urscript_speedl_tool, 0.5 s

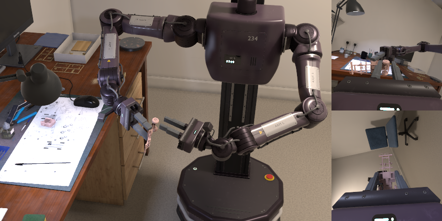R -66 916 1292, 65 29 -71, -12 95 28, 44. L -5 890 1303, -89 -23 39, 44 -21 87, 26. Camera 1064, 0 54 84, 100 0 0

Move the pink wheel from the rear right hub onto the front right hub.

speedl(in_tool([0.048, 0.024, -0.064, -0.12, 0.11, 0.04]), a=5) # right
rq_move(174) # right
speedl(in_tool([-0.001, 0.000, -0.061, 0.00, 0.00, 0.00]), a=5) # left
rq_move(172) # left
